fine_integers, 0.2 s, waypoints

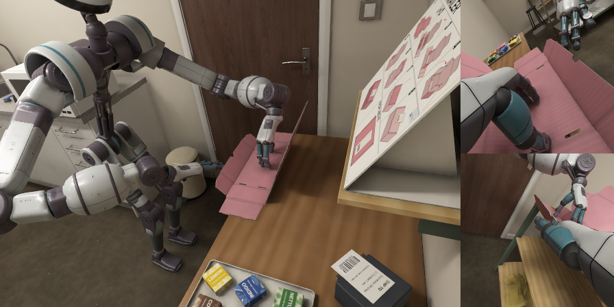R 500 -153 824, 12 17 -98, 56 80 21, 34, tips 72 128 92, 37 177 120, 7 187 129. L 716 55 863, 1 -1 -100, -3 100 -1, 76, tips 21 -9 153, 30 -105 155, 6 -106 155. Base. Camera 1068 -832 1576, -42 70 -58, 90 40 -16
49982,-15265,82386,9206,29224,3039,3389,7224,12771,9185,3743,17729,11976,670,18671,12867,71558,5471,86286,-477,31330,-107,7599,2106,-909,15332,2969,-10461,15489,550,-10636,15457,0,0,0

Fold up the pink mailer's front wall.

51522,-15489,84722,9321,29546,2193,3635,7224,12772,9181,3736,17742,11961,497,19130,12319,71495,5454,85163,-447,31361,3,7706,2166,-1004,15344,3052,-10936,15483,597,-10694,15449,-1,-14,0
